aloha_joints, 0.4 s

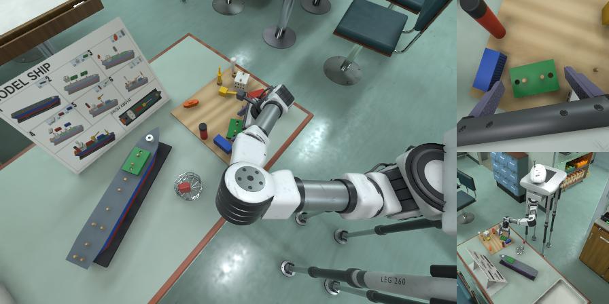R joints -32 103 107 129 119 79 -114, 668 -161 901, 49 9 -87, 18 -98 0, 106. Torso joints 672. Base. Camera 556 268 1625, 13 -40 -91, -92 -38 3
[-0.555, 1.804, 1.862, 2.259, 2.077, 1.383, -1.994, 0.96, 0.672, 0.000, 0.000, 0.000]

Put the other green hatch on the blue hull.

[-0.544, 1.775, 1.902, 2.235, 2.121, 1.368, -1.996, 0.67, 0.672, 0.000, 0.000, 0.000]
